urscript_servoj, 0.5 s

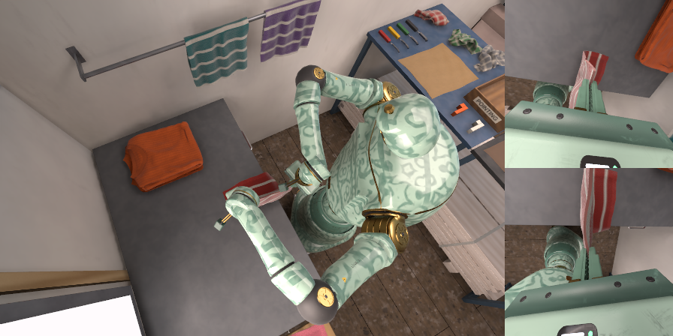R joints 120 -7 -94 100 139 -107 88, 326 86 1116, 17 -11 -98, 77 -61 20, 3. L joints 128 44 -117 100 -94 85 64, 503 211 1125, 12 -15 -98, 63 -75 19, 3. Torso joints 360. Base. Camera 430 398 1996, 5 -36 -93, -99 -17 1
servoj([2.0919, -0.1269, -1.6400, 1.7539, 2.4197, -1.8610, 1.5363]) # right
rq_move(248) # right
servoj([2.2258, 0.7757, -2.0421, 1.7523, -1.6321, 1.4861, 1.1247]) # left
rq_move(249) # left
set_torso([0.360])
set_base([0.000, 0.000, 0.0000])

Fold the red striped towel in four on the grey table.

servoj([2.2658, -0.0698, -1.6462, 1.8170, 2.4727, -2.0512, 1.4659]) # right
rq_move(253) # right
servoj([2.2038, 0.7840, -1.8899, 1.7136, -1.5861, 1.3202, 1.2450]) # left
rq_move(254) # left
set_base([0.000, 0.000, 0.0001])
